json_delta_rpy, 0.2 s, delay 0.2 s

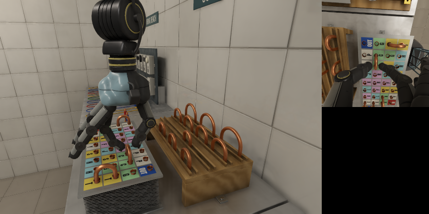R 565 -216 154, -1 0 -100, -100 0 1, 16, tips 0 -20 176, 30 120 161, 0 19 179, -30 120 161. Camera 512 -628 382, 31 89 -32, 94 -33 -2

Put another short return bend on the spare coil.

{"arm": {"position": {"x": 25.8, "y": 22.8, "z": 9.6}, "rotation": {"roll": -0.1, "pitch": 1.0, "yaw": 0.0}, "grip": 0.10}}
